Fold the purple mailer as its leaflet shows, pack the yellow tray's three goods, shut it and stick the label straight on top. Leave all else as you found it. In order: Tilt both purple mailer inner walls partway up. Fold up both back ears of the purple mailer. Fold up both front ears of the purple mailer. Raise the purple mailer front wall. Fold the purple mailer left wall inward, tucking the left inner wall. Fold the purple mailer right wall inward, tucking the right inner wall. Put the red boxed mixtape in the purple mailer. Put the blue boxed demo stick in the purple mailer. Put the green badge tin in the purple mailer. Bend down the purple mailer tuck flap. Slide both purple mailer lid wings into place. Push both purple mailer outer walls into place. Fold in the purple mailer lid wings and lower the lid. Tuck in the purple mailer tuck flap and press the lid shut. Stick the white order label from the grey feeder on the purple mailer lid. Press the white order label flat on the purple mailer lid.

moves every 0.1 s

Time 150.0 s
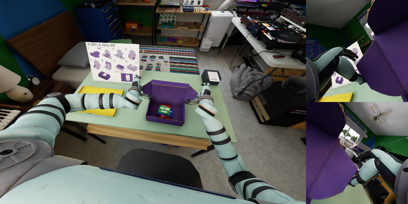C555 R569614351507577563547442566063t511502604i518578605m504577605e583619243 L480614366515577562523558422063t511498604i518422605m503422605e407581304 E510552

R488500492 L509499489t502501500
R488500493t503499501 L509499490
R487500494 L510500490t503501500
R487500495t504498501 L510500491t503502500
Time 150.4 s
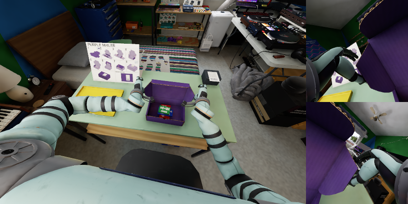C554 R563614348507577563547442566063t511502605i518578605m504577605e579621241 L484614361515577562522558422063t511498604i518422605m503422605e409585303 E510552

R492499497 L507499494t504502500
R497499498t504499500 Le503500502
hold
Rt503500499
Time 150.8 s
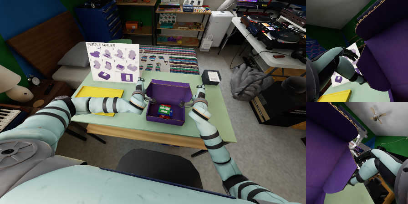C555 R561614347507577563547442566064t513501605i518578605m504577605e578621241 L486614360516577562522558422064t512499604i518422605m503422605e411585304 E510552

Lt503501500
R499499499 L501499499
R494499498 L505499497
R490499498e495501502 L510499494
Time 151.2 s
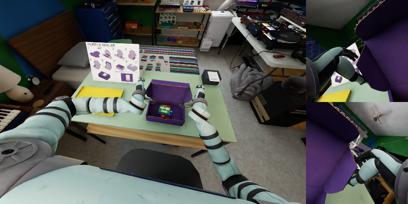C555 R560614346507577563547442566063t514502604i518578605m504577605e577621241 L487615359515577562522558422065t513500604i518422605m503422605e411586304 E510552

R488498499t502498500e497500505 L512499494t502500500
R487498499e498499506 L512499495
R487499500t501499500e497499507 L513498496
R488499501500499500500t501499500e500498507 L513498497500501499500
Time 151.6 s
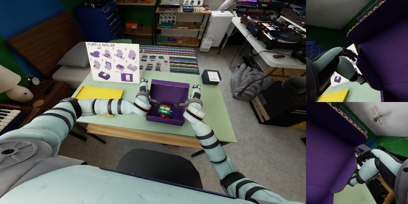C555 R554614346507577563547442566064t514501604i518578605m504577605e576621243 L492615357515577562522558422064t513499604i518422605m503422605e416589304 E510552

R492498501499493502500e512496505 L508498498498507498500
R496497501498486504500t501499500 L504497499497514498500
R498497502498483504500 L503497500496517497500
R499498502497482504500 L503497501496517497500e481469507
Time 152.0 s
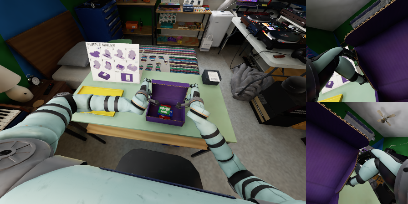C555 R552614348493579561537445575064t512501604i518578605m504577605e584618244 L495614357528579555510555417064t513499604i518422605m503422605e411581306 E510552

R499499502497482505500 L503498501496517497500
R498498502497483505500 L503498502496518497500t502500501
R498498502497483504500 L503498501496518497500
R498498501498482504500 L503499501496517497500e489478501
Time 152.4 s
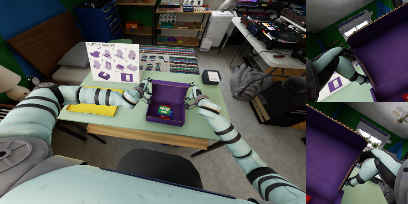C555 R550614349473580553519451585065t512500604i518578605m504577605e599610247 L497614358544580541489550414065t512500605i518422605m503422605e404570307 E510552

R497499501498482505500 L503499500496518496500t502500500
R496499501497482505500t503501501 L504499499496518497500t501493500i500504500m500503500
R495499501497482504500 L505499499496518497500t501486500i501509501m500505500
R495499501498482503500 L505499500496518497500t501479500i501513501m500507500
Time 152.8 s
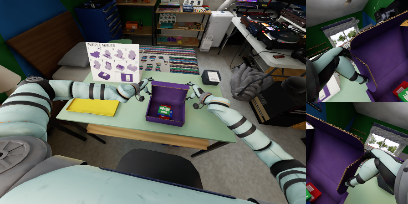C554 R548615349455580540498454589067t512498604i517578605m504577605e612598252 L498615358556579523469546417059t512497605i517425606m503424605e401564307 E510552

R495499500498482503500i501498501 L504499499496518497500t502485500i501508500m500504500
R496499500498482504500t501508501i500495501m500498500 L503499499497517497500t502495500i500502500m500501500
R497499499498484504500t501509501 L503499498497516497500t502495499i500505499m500507500
R496499499498485504500i500496500 L503499498497515497500t501497499i500504499
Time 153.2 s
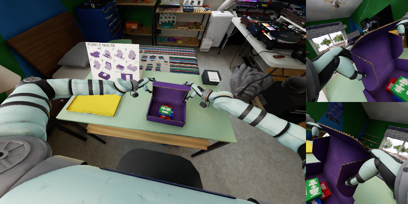C555 R546615349443578526479456587064t512500605i518575606m504577605e621576262 L500615357563578506452544424043t512486605i517432606m503428605e400565307 E510552

R498498500499486504500e494421547 L503499497498515497500t501499499i500504499
R502498500500486503500i500498500m500499500 L503499496499516497500t502498500i500502500m500504500
R498498497500482503500m500498500 L503499495499517496500t501499500
R495499495499481503500t501505500 L504500494499518496500t501499500e512518502
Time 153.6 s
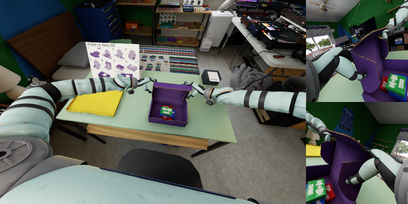C555 R545615349434574512464454581058t512503605i518572606m504575605e617550278 L501615356565575488437545437038t512486604i517435605m503436605e403570306 E510552

R495500495499485502500 L503499495499513497500i501501500
Rt501503500 L502499497499506498500t500499500i501500500
R497500497t501501500
Rt501500500i500501500
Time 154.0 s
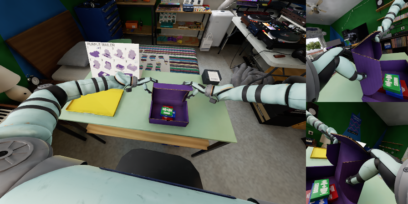C555 R544614347431572501452453574056t512504605i517572606m504574605e613547282 L502615354565572476429546447040t512488605i517436605m503436605e405573307 E510552

Rt501500500m500501500 Lt500498500
Rt501500500
Rt501500500i501501500
hold
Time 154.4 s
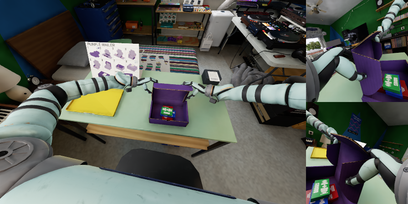C555 R544614347431572501452453574059t511502605i517573606m504574605e613547282 L502615354565572476429546447040t512488605i517435605m503436605e405573307 E510552

hold
R500502495502497500500i500501499 L504500494502500498500
R503503492505495501500t501501500 L508501489504500497500
R506503491506495502500 L509502488505499496500
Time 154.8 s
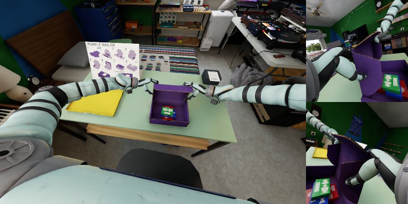C555 R546615346430572501450450571060t512501605i518574605m504575605e614548282 L503615352567571478430549448040t512489605i518435605m503436605e405575306 E510552

R506504492505495502500t501501500 L509502488505499496500
R502503494t501500500i500503500m500503500 L507501492
R499502497
R498502499500499500500
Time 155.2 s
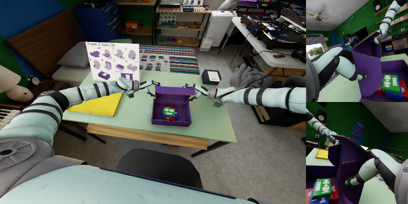C555 R548615344429570502448446567063t512500604i518576605m504577605e614550281 L505616350569570482432554450040t512489605i518435605m503437605e405578304 E510552

hold
hold
R497504491508500499500 L502502491508500499500
R497508484516499499500t500502500 L502504484516500499500
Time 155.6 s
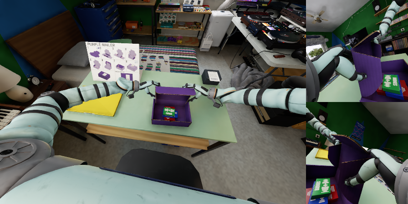C555 R548616343429570505448443564065t513500604i518577605m504577605e616551279 L506616349569571485432557453041t512489605i518435605m503437605e404580303 E510552

R497510482518499499500 L501505482519500498500
R496511482518500498500 L501507482519500498500
R496512484519500498500 L501509483519499498500
R496514485519499499500t500502500 L501510484519499498500
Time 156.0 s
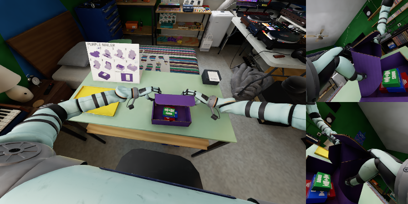C555 R547619338431569522446430548064t513500604i518577605m504577605e621560272 L505619344570571503433568468041t512489605i518435605m503437605e401589294 E510552

R496515486518499499500e501524489 L501511485519500498500
R496515488518500498500 L500512487518500498500
R496516489519500498500t500502501 L500513487518500498500
R496516490518499499500 L501512488518500498500
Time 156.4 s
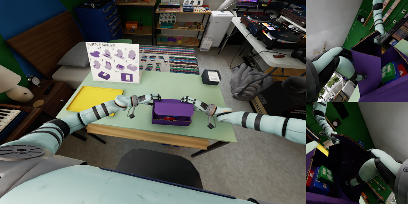C555 R547626333432560543445420524064t512501604i518577605m504578605e622570266 L505624338572565525435576491041t512489605i518435605m503437605e402600283 E510552

R496510493511499499500 L501507492511500499500
Rt501503500 L501502497
L501500499
hold
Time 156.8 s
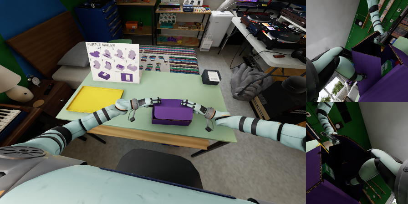C555 R547628331432556548444419515063t512501605i518577605m504577605e621574264 L505627336573562531436577499041t512489605i518435605m503437605e403604279 E510552

L500498500500499500500
L495490502496496500500
L490481505492492499500
L489478504489490499500t501500500i500497500m500496500
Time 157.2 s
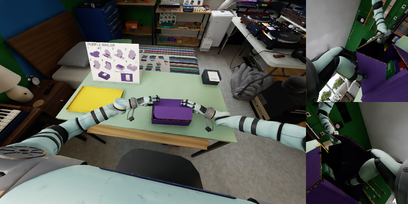C555 R547628331432556548444419516063t512502604i518577605m504577605e621574264 L502623337571563531436576490040t512488605i518435605m503437605e400601279 E510552

R497500499500500500500 L490478501488489500500t501507500i500491500m500490500
Rt502502501 L491478500488488500500t501511500i500488500m500486500
L492479499488488499500i500490500
L495481497487489499500t500506500m500494500
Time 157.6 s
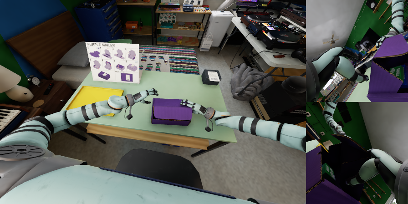C555 R546628331432556548444419516063t512502605i518578605m504577605e621574264 L499614338566569531441572465059t513496605i518425606m503424605e392589284 E510552

L498483494487489500500
Rt502501500 L500485491488488500500
L501485490488488500500e499481513
L501485490487489500500e501483513
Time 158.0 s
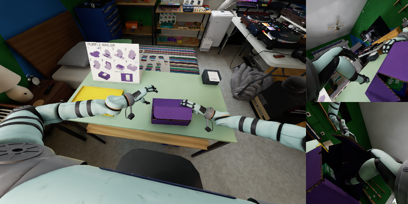C555 R546628331432556548444419516063t513501605i518578605m504578605e621574264 L498608335561574528450563441064t513499605i518423605m503423605e389579290 E510552

Rt501501500i500500501 L503486491487489500500e504490511
L508492490488489500500e511501511
L513498490488489500500e518511512
L516502490488488500500e523518512
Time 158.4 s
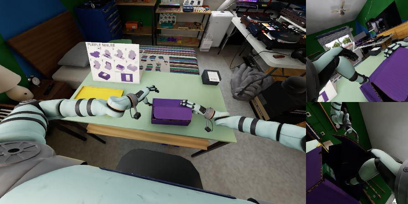C555 R546628331432556548444419516064t513501605i518578606m504577605e621574265 L502605331557579523462550422064t513499605i518423605m503422605e394579295 E510552

R499499499i500499500 L517503490488488500500e527521511
L517503490487489500500e530522509
L518503490487489501500e533523507
Rt500502499i500499499 L522505491488488501500e539525506
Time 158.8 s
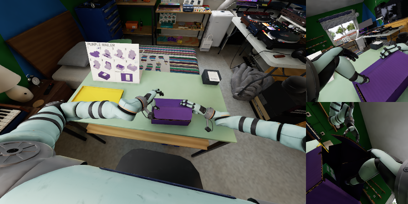C555 R546628331432556548444419516064t513501605i518578606m504577605e621574264 L509607326553583516477533408064t513499605i518423605m503422605e406589298 E510552

L526507494488488500500
L526509495489489500500
Ri500499500 L522510496490491500500
L512513497494494500500
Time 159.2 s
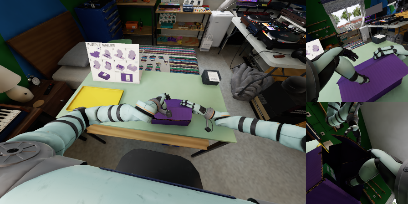C555 R546628331432556548444419516063t513502604i518578605m504577605e620575264 L520612324551585510492516402064t513499605i518423605m503422605e424599299 E510552

L503516498e504505497
Rt500501501 L499517499
R499498500i500498500 L498515500
R506492505t500501501 L498509500
